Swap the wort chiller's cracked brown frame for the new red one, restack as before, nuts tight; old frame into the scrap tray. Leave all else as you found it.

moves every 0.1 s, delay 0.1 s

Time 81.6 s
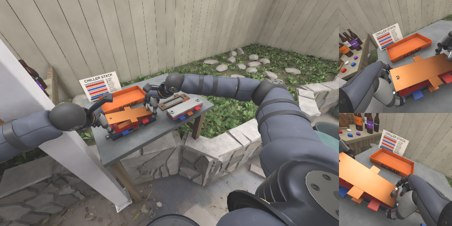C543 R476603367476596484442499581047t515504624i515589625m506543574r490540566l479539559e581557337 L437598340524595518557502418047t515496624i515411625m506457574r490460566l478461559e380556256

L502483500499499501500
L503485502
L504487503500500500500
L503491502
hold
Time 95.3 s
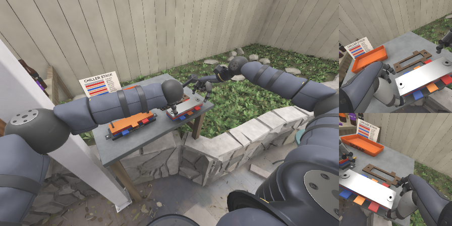C543 R541596389476596484443499582047t515504625i515589626m506544574r490540566l479539559e614554313 L502596363523596518557502418047t515496624i515411625m506457574r490460566l478461560e435550293

hold
R500509500t500502500i500499500 L500509500t500498500i500502500
R500519500t500509500i500491500m500500498r500500499l500500499 L500520500t500492500i500508500m500500499r500500499l501499499
R500525500t500502500i500498500m500500499r499500500l501500500 L500526501500501499500t500498500i500502500m499500500r500499500l501500500
R500524500500501501500t500510500i500490500m500500498r500500499l501500499 L500525501t500491500i500509500m500500498r500500498l500500499
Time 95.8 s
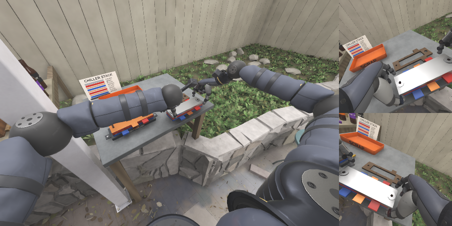C543 R541603389476596484443499582039t516509625i515584626m506544573r490540565l479539559e614556313 L502603363524596518557501418040t515491625i515416626m506457574r490460566l479461559e435555293

R500518500t500497500i500504500m500500501r500500501l500500501 L500518500t500502500i500497500m500500501r500500501l500500501e500519499
R500511500 L500511499t500503500r500500501e501518499
Rt499495499i500506499
L499502500
Rt500499500i500501500 L500500500
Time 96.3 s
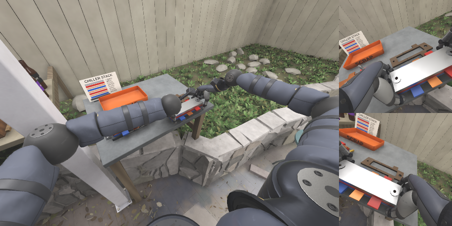C543 R541609390475596485443498582044t515506624i515588625m506544574r490540566l478539560e614557313 L502610363524595518556501417043t515494625i515413626m506457574r490460566l479461560e435562292

Ri500499500
Rt500506500i500494500 Lt500496500i500504500
Rt500512500i500487500 Lt500489500i500511500
Rt500511500i500487500 Lt500489500i500511500
Rt500500501i500499500 Lt500501500i500502500l500500499
R500500500t501507500i501494500m500500499r500500499l501500499 Lt501495499i501505499m500500499r500500499
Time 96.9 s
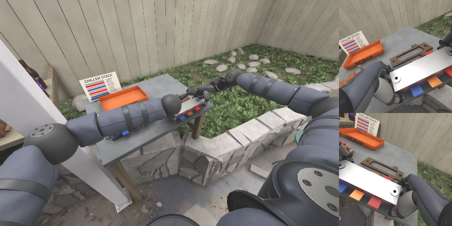C543 R541609390475596485443498582037t515511625i515581625m506544574r490540566l478539560e614557313 L502609363524595518557501418037t515490625i515419626m506457574r490460566l479461560e435562292

Rt501515498i501486498m500500497r500500497l501500497 Lt501487498i501513498m500500497r500500497l500500497
Rt501519497i502482497 Lt501481498i501517498l501500497
Rm500500497r500500497l501500497 Lm500500497r500500497
Rt501520497i502480497m500500497r500500497l501500497 Lt501479497i502520497m500500497r500500497l501499498
R500496500m500500497r500500497 L500496500m500500497r500500497l501500498
R500492500m500500497r500500497l500500498 L500492500m500500497r500500497l500500498
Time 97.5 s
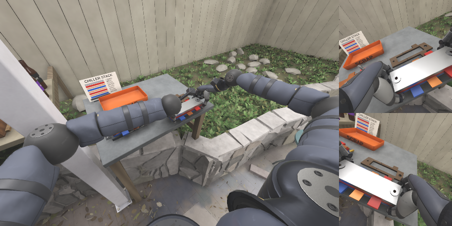C543 R541609390475596485444498583034t515512624i516580625m506544569r490540561l480539555e614557313 L502609363524595518556501417034t515488624i515421625m506457570r490460562l479460556e435561292

R500483500500500500500 L500483500
R499475499m500500497r500501497l500500498 L499475499500500500500m500500497r500500497l500500498
R499468498 L499470498
R499467498m500500497l500501498 L499467498m500500497r500499498l500499498
R496467498e501497500 L496467498e496481500
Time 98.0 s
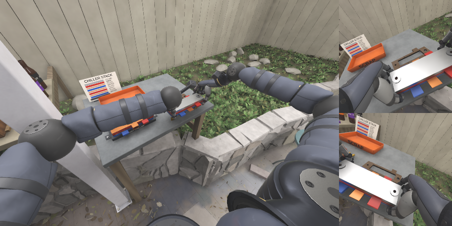C543 R541598389475596484444499583034t515512624i515580625m506544565r491541557l479539553e614555313 L502599363524596517557501418034t514488624i515421625m506457565r491460558l479460553e435556292

R492469497m500501498r499501499l500501499e497495504 L491470496e492475498
R483475494 L483475493m500499499r499499499l500499499e482474495
R476481491 L475481490e475483493
R471489489r500502499l500501499 L470489489e472492492
R469494489500499500500 L469495489m500499499r500499499e469498490
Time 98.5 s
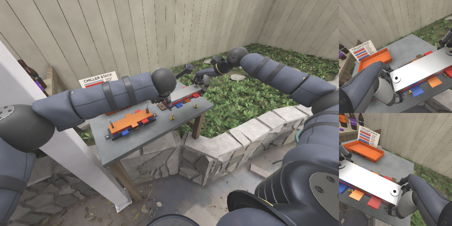C543 R533586387475595484444499583035t515512624i515580625m506545563r490542556l478541551e611552316 L494586360524596518557501418035t515488624i515420625m506456563r490458557l478459551e424546290

R468498489 L468498488e470498489
R468499488 L468499488
R468498488 L468498488500499500500
R468497488 L468497488
R469498488 L468498487
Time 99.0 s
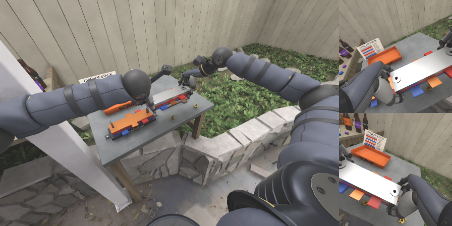C543 R516585381475596484443499582035t515512624i515580625m506545563r490543556l478542551e605552322 L477586354524596518557501418035t515488624i515421625m506455562r490458556l478459551e408546282

R469499488 L469499488
R469498488 L469499488
R469498488 L468498488
R468498488e482497513 L468498488
R469498488500499500500e480495513 L469498488
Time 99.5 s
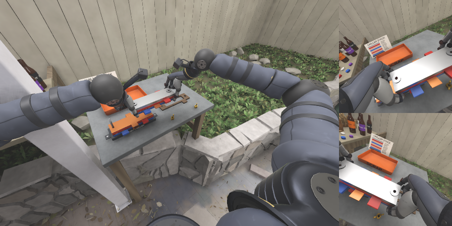C543 R498585375475595484443499582035t515512624i515580625m506545563r490543556l478542551e596552329 L460586348524596518557501418035t515488624i515420625m506455562r490458556l478459551e394548272

R470498489 L470499488
R471499489 L470499488
R472499490 L471499489
R474500490 L473500490
R477500491 L477500491
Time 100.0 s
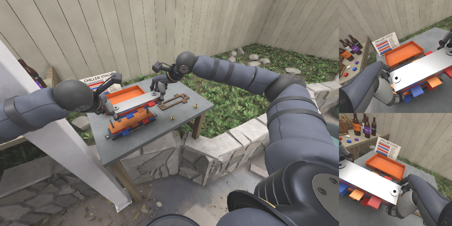C543 R482586369475595484442499582035t515512624i515580625m506545563r490543556l478542551e585551336 L444587342524596518557501418035t515488624i515420625m506455562r490458556l478459551e383550260

R482500493 L482500492
R490499496 L490499495
hold
hold
hold
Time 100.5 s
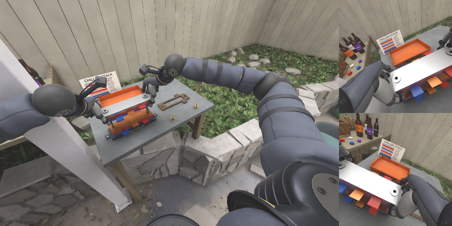C543 R476587367475596484442499582035t515512624i515580625m506545563r490543556l478542551e581552337 L437587339524596518557501418035t515488624i515420625m506455562r490458556l478459551e380551256

hold
hold
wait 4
R501497499
hold
hold
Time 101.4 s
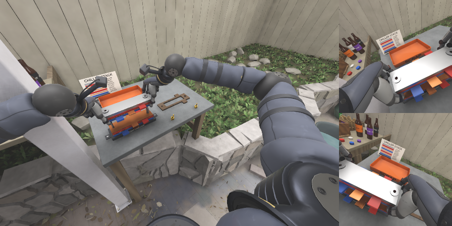C543 R476587367475595484442499582035t515512624i515580625m506545563r490543556l478542551e581552337 L437587339524596518557501418035t515488624i515420625m506455562r490458556l478459551e380551256

R501498499
hold
L501497499
R504499501499500501500 L504496501499500501500
R507501504499500503500 L507495503498500503500
R509501505498500503500 L508495504498500504500
R509501505498500503500 L509495505498500503500
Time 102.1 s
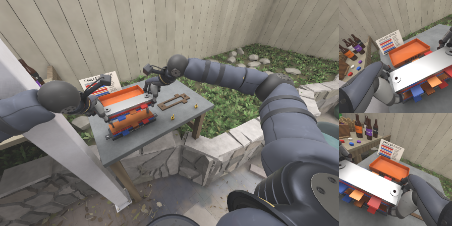C543 R478588368473594482442499582035t515512624i515580625m506545563r490543556l478542551e584553336 L440586341520597515557501418035t515488624i515420625m506455562r490458556l478459551e383550260

R508501505498500503500 L508495505498499503500
R508501504498500503500e509501496 L507495504498499503500
R508501505498499503500e509499496 L508495504498500503500
R508501505498500504500 L508495504498500503500
R508502505498500503500 L508495505498500503500
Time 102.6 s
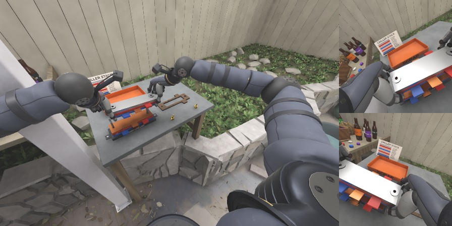C543 R482589371467592478442499582035t515512624i515580625m506545563r490543556l478542551e588554334 L444585344515598511558501419035t515488624i515420625m506455562r490458556l478459551e388547266

R508502504498500503500 L509495505499500503500
R508501505498500503500 L508495505499500503500
R508501505498500503500 L508495504498500503500
R508501504498500503500 L509495504498500503500
R508501504498500503500 L508495505498500503500
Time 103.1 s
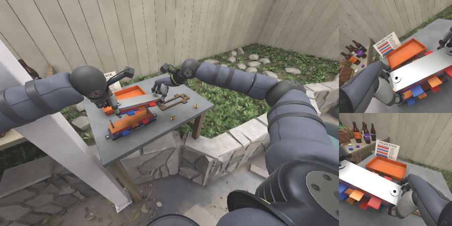C543 R486591374462589474442499582035t515512624i515580625m506545563r490543556l478542551e592556332 L448584347510599508558501419035t515488624i515420625m506455562r490458556l478459551e395544272

R508501505498499503500 L509495505498500503500e511491508
R508501505498499503500 L509495505498500503500
R508501504498500503500 L508495505498500503500
R508501504498500503500 L508495504498500503500
R507502504498500503500 L508495504499500503500
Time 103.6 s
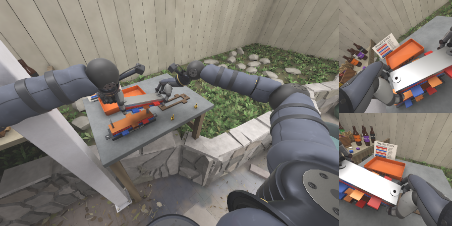C543 R490593376458586470442499581035t515512624i515580625m506545563r490543556l478542551e594558331 L452582350504600504558501418035t515488624i515421625m506455562r490458556l478459551e401541277

R507501504499500504500 L508495505499500503500
R507501504499500504500 L509495505498500503500
R508502504498500503500 L509495505498500503500
R508501505498500503500 L509495505498500503500
R507501505498500503500 L509496505498499503500
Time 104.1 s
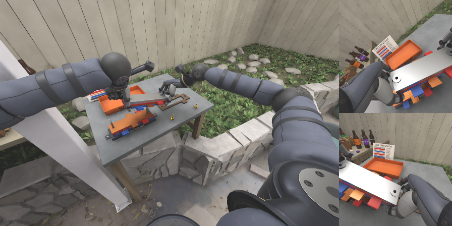C543 R493595379452582468442498582035t515512624i515580625m506545563r490543556l478542551e596560329 L457581353498600500558501418035t515488624i515421625m506455562r490458556l478459551e409539281

R507501504498500503500 L509495504498499503500
R507501504498499503500 L509495505498500503500
R508501504498499503500 L509495505498500503500
R507501504498500503500 L508495505498500503500
R507502504498500503500 L508495505499500503500
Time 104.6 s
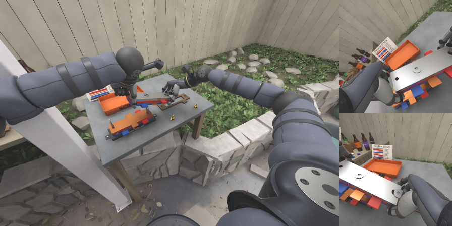C543 R497596382448578464442499581034t515513624i515580625m506545563r490543556l478542551e597562328 L461579356493600496558501419035t515488624i515421625m506455562r490458556l478459551e417537285

R507501504498500503500 L509496505499500503500
R508501504498500503500 L509496505498500503500
R507502504498500503500 L509495505498500503500
R507501504499500503500 L509495505498500503500
R507501504499500503500 L509496505498500503500
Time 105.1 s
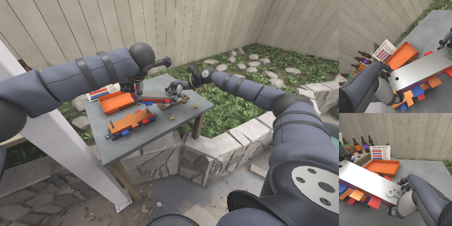C543 R500598384444573461442499581034t515513624i515580625m506545563r490543556l478542551e598565327 L466578359487599492558501419035t515488624i515421625m506455562r490458556l478459551e426536288

R507501504498500503500 L509496505498500503500
R507501504498500503500 L509495505498500503500
R507501503498499503500 L509495505499500503500
R507501503498499503500 L509496505499500503500
R506502503498500503500 L509496505498500503500
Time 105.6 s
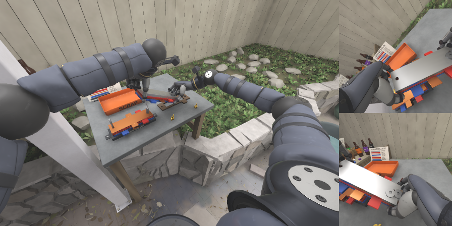C543 R504600387440568458441499581034t515513624i515580625m506545563r490543556l478542551e598567326 L470577363482598488558501419035t515488624i515421625m506455562r490458556l478459551e436535290

R506501504498500504500 L509496505498500503500
R507501504498500503500 L509496505498500503500
R507501504498500503500 L509496505498500503500
R506501503499500503500 L506496503
R504502502499500502500 L502497500500500501500
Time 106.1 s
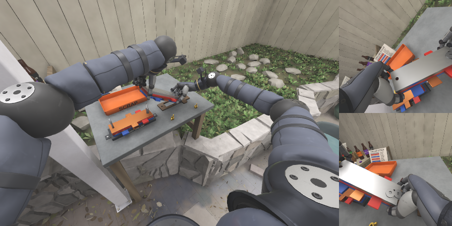C543 R507601389436563456442498581034t515513624i515580625m506545563r490543556l478542551e598569326 L475576366477596484558501419035t516488624i515421625m506455562r490458556l478459551e447535291

R502501501
R501499500
hold
R502498499500500500500 Lt498480497r500499500
hold
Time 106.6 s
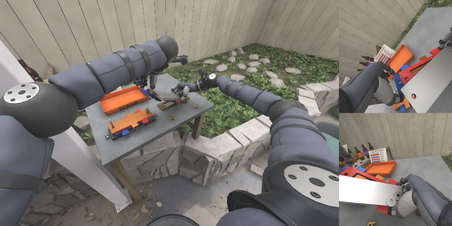C543 R507602389436562455442498581035t515512624i516580625m506545563r490543556l478542551e598570326 L475576366477596485558501419035t516488624i516421626m506455562r490457556l478459551e447535292

R502497501501500499500 L498498499501499500500e499496499
R505492504504500495500 L498499500503499496500e490497498
R508486506506500491500e502484502 L498500500506500491500
R510481508508500489500 L498502501508500489500
R510480508508501488500 L497503501508500488500
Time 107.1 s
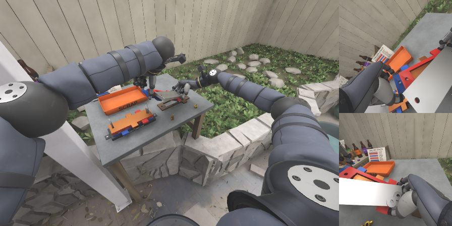C543 R510598392442571460441498581035t515512624i516580625m506545563r490543556l478542551e598565327 L475577367486599492558502419035t516488624i516421626m506455562r490457556l478459551e441535291

R510481508508501487500 L499504502508500488500
R510482509509500488500 L501505503508500488500
R510483510509500488500 L502506505508500488500
R510484510508501488500 L502507506508500488500
R511485511508501488500 L504509508508500489500
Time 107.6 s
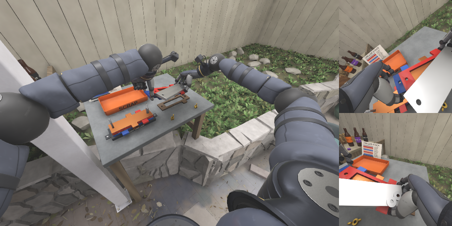C543 R515590398459587473442498581035t515512624i516580625m506545563r490543556l478542551e597558328 L477581370507599507558501419035t515488624i516421626m506455562r490457556l478459551e430541290

R512488513508500488500 L507512510508500489500
R515497517507500490500 L510516515506500491500e501514502
R516505521505500493500 L513520519504500493500e510514503
R517512522503500495500 L514522520503499495500e519515506
R516516520502501497500 L514522518502499497500e520515504
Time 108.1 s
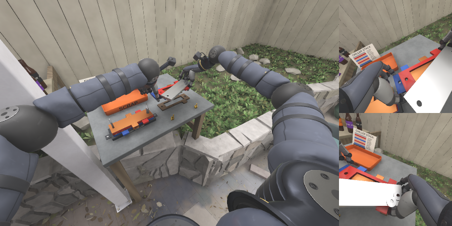C543 R523592407473595482442499581035t516512624i516580626m506545563r490543556l478542551e594557331 L484591380521596516558501419035t515488624i515421626m506455562r490457556l478459551e433549292

R512518515502501498500 L510522514502500498500e517514504
R509520510 L506523509e512513502
R505519505501500499500 L502522504
R503515502 L500517501
R501506500 L499508499
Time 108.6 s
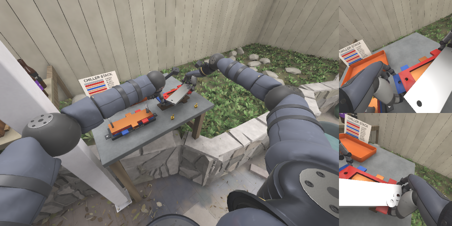C543 R527603412475595484442499581035t516512624i516580626m506545563r490543556l478542551e592560331 L488602385523596518558501419035t515488624i515421626m506455562r490457556l478459551e439555293

L499502498
hold
hold
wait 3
R501497500 L499498498
R501499500 L499500498
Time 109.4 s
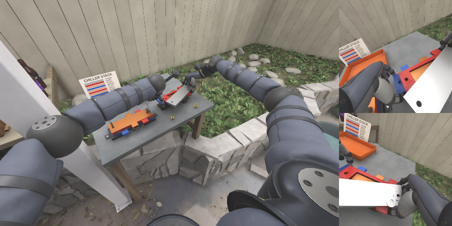C543 R527604413475596484442499581035t516512624i516580626m506545563r490543556l478542551e592561332 L488603385523596518558501419035t515488624i515421626m506455562r490457556l478459551e439556293

R501501500e500497500 L499503499
R501503501 L499504499
R501504501 L499505499
R501506500 L499507498
R501504501 L500507498
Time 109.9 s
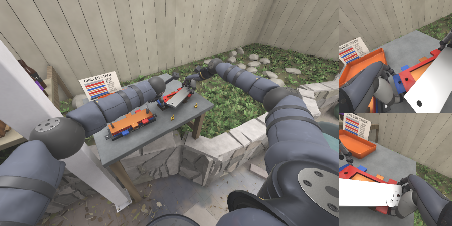C543 R527607413475596484442499581035t516512624i516580626m506545563r490543556l478542551e591562332 L488607385523596518558501419035t515488624i515421626m506455562r490457556l478459551e440558293

R501503500 L500506498
R501502500 L499504498
R501502499 L498503498
R500500500 L498502498
R501499500 L499501498
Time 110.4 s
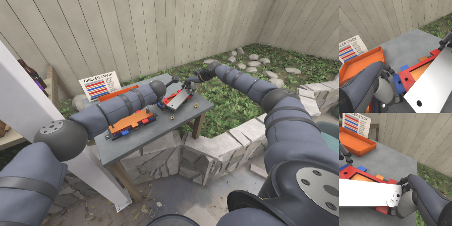C543 R527610413475596484442499581035t516512624i516579626m506545563r490543556l478542551e591563332 L488610385523596518558501419035t515488624i515421626m506455562r490457556l478459551e440560293

L499500498
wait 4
Rt500510499i500490499 Lt501480497
Rt500499500i500499500
R502497500t500499500i500501500
Rt500498500i500503500
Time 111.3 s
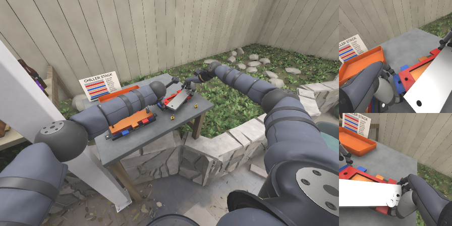C543 R527610414475596484442498581037t516511625i516581626m506545563r490543556l478542551e591563332 L488611385523596518558501419035t515488624i515421626m506455562r490457556l478459551e440560293

R501499500t500497500i500504500
R501500500t500493500i500508500m500499503r500499502l500499501
R501500500t499492500i499509500m500499507r500497503l501498505
R502500500500499499500m500498507r500499505l500499504
R502498501500496499500m500500506r500499503l501498504
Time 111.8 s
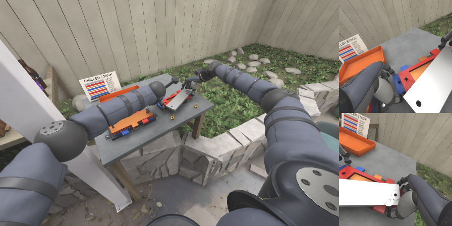C543 R528610414475596484442499582049t515503625i515591626m506544568r490541558l478540554e591563332 L488611385523596518558501419035t515488624i515421625m506455562r490457556l478459551e440560293

R502496502501492498500m500500505r500500502l501499504
R502495503501489498500r500500502l501500504
R501495503501489498500r500500502
R501494502501489498500r500500502l500500502
R500492501502489498500r500500502
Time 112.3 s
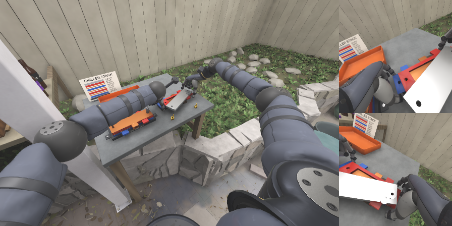C543 R529608416481597482430500571051t515501625i515592626m506543574r490541563l479539559e584562335 L488611385523596518558501419035t515488624i515421625m506455562r490457556l478459551e440560293

R499490501502489498500r500500502
R498490500502489498500r500500502
R497492497502490499500
R496493496503491499500r500499501
R498495497
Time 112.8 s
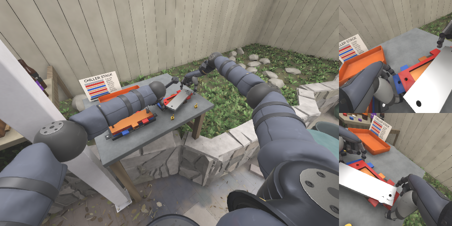C543 R529604415487598482417499556051t515501625i515592626m506543574r490541565l479539560e579561338 L488611385523596518558501419035t515488624i515421625m506455562r490457556l478459551e440560293

hold
hold
hold
hold
R499500498t500508500i500493500
R498500498t500511500i500489500
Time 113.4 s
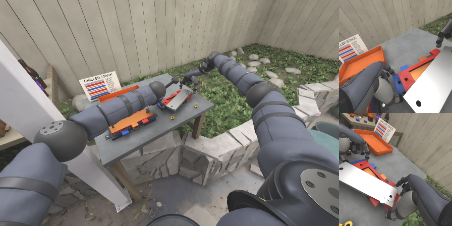C543 R528603415488598483415499553049t515503625i515590626m506543574r490540566l479539560e579561338 L488611385523596518558501419035t515488624i515421625m506455562r490457556l478459551e440560293

Rt500511500i500490500
R499500499500499500500t500510500i500490500
Rt500500499i500500499
Rt501505499i501494499m500500499r500500499l500500499
Rt501512499i502486499m500500497r500500497l501500497
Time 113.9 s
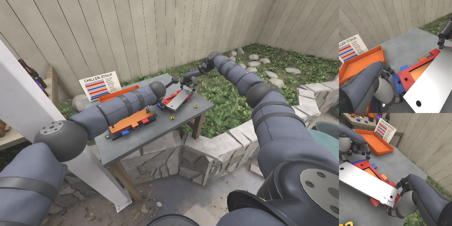C543 R528603415489598483415499553036t515511624i515582625m506543574r490540566l479539560e579561338 L488611385523596518558501419035t515488624i515421625m506455562r490457556l478459551e440560293

Rt501518498i502482498
Rm500500497r500500497l501501497
Rt501520497i502480497m500500497r500500497l501500497
Rm500500497r500500497l500500498
R500499499500501500500m500500497r500500497l500500498
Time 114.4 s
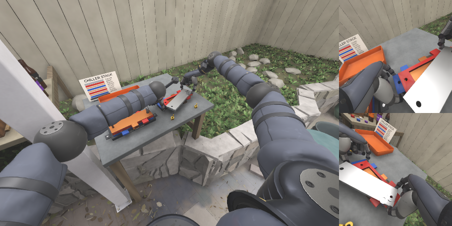C543 R528604415489598483415499553034t515513624i516580625m506543568r491540561l479539555e579561338 L488611385523596518558501419035t515488624i515421625m506455562r490457556l478459551e440560293

R501499499500503500500i501480497m500500497r500500497l500500498
R502499500500506501500
R502499500500507501500m500500497r499501498l500501498
R502499500499507500500
R502499500499507500500
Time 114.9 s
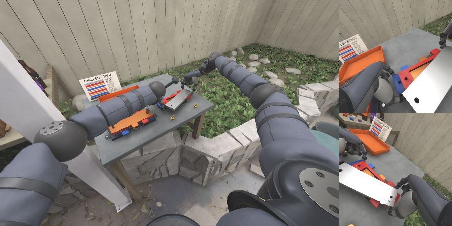C543 R529603415486598483421499561034t514513624i515580625m506543564r490540557l479540552e583561336 L488611385523596518558501419035t515488624i515421625m506455562r490457556l478459551e440560293

R502499500500508501500m500501499r500502499l500501499e511496495
R502499500500508501500
R502499500500507501500
R502499500500507500500
R502499500499508500500
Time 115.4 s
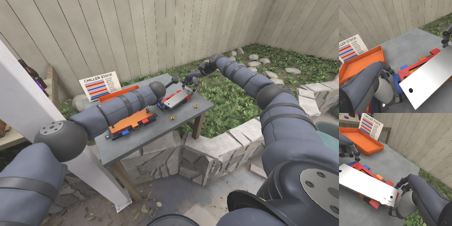C543 R530604415483597485429499571034t514513624i515580625m506544563r490542556l478541551e587560334 L488611385523596518558501419035t515488624i515421625m506455562r490457556l478459551e440560293

R502499500500508501500
R502499499500507501500t504520498m500501500r500501499l500501500
R503499499500507500500
R502499500500506500500
R501499500500504500500
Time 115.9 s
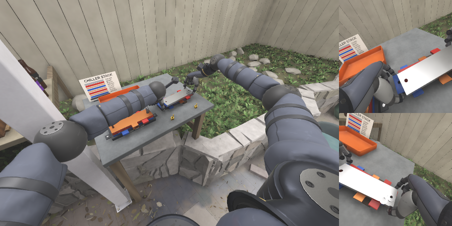C543 R531604416481597487439499579035t515513624i515580625m506545563r490543556l478542551e591560333 L488611385523596518558501419035t515488624i515421625m506455562r490457556l478459551e440560293

hold
hold
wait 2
R499498499t501510499i501490499 L500499500t501490499i501510499
Rt499500500i500500501 Lt501500500i500501500
R500498500t500499500i500501500 L500498499t500501500i500499500
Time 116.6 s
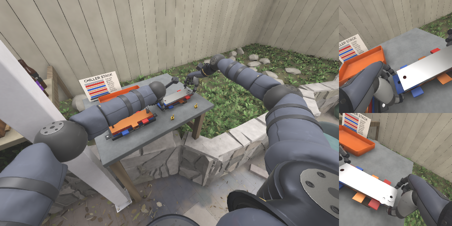C543 R531603415481597487440499580036t515512625i515581626m506545563r490543556l478542551e591560332 L488611386523596518558501419036t514489624i515420626m506455562r490457556l478459551e440560293

Rt500497500i500502500 Lt500502500i500497500
R500498499t500497500i500503500 Lt500503500i500497500
Rt500493500i500508500m500499503r500499502l500499501 Lt500507500i500492500m500501503r500501502l500501501
Rt500493500m500498507r500497503l501498505 Lt500509500i500490500m500501506r500500504l501503503
R500501500t500495500m500498507r500498506l500499503 L500500500i500493500r500501504l500502505
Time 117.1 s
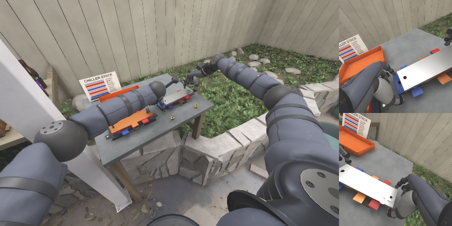C543 R531603416481597487440499580047t515505625i515589626m506544566r490541557l478541553e591559333 L488610386523596518558501419048t514496624i515411626m506456566r490458558l478460552e440560293

R500503500m500500506r500499504l501499505 L501499501501500499500t501503500m500500506l500501503
R500505500m500500504l501499504 L503498502502500498500m500500506r500503504l500500502
R500506501t500501500m500500503r500500502 L504498502502500497500m500501505r500502504l501500502
R500506501500501500500t500501500m500500502r500500502l500500502 L504499502501500497500r500501504
R501506500r500500502l500500502 L504499503501500498500m500500501l501500502
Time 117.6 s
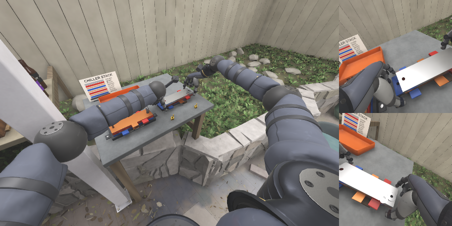C543 R531605416480597487441499581048t515503625i515590626m506543574r490540563l479539558e591560333 L489610387526594520558501419052t515499624i515408626m506457574r490460564l479461557e440561293

R501506500r500500502 L504498503502500498500r500500502l500500502
R501506501r500500502 L504497502502499497500
R500505501r500500502 L503498502502499497500l500500501
R500503500500501500500
hold
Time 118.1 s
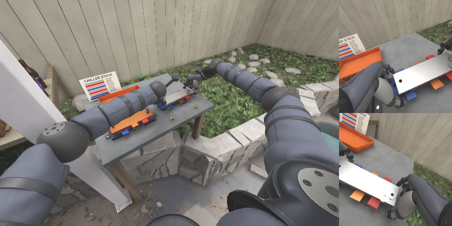C543 R531608416480597487442499581048t515503625i515590626m506543574r490540566l479539560e591562332 L491609388530593523559501419052t515499624i515408626m506456574r490460566l479461559e441561293

hold
L500499500
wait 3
R499500500t500507500i500493500 L500500500t500491500i501507500
Rt500511500i500490500 L500500501t500488500i501511500
Rt500511500i500490500 Lt500488500i500511500
